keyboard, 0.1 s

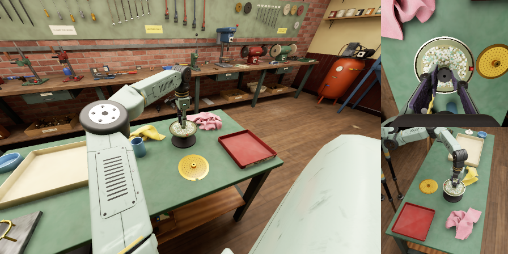R -40 384 578, 0 100 0, 33 0 -95, 29. Base. Camera 517, 0 59 81, 100 0 0

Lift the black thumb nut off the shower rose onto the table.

> x9
